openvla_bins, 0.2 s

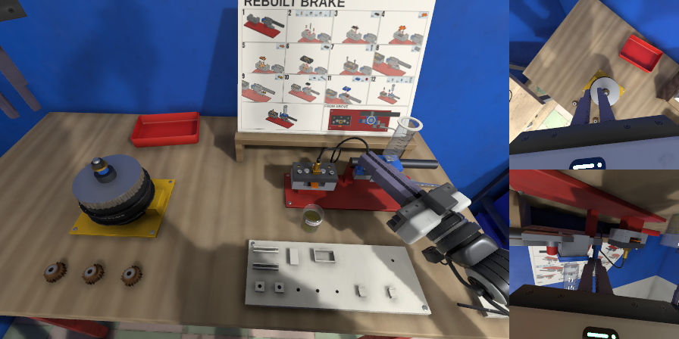R 236 -20 496, -46 -67 58, -89 34 -31, 7. L -343 -96 348, -19 52 84, 70 -52 48, 17. Base. Head 0 48. Camera 481, 0 -67 -74

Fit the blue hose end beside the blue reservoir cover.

128 128 128 128 128 128 43 128 128 128 128 128 128 33 128 128 128 128 128
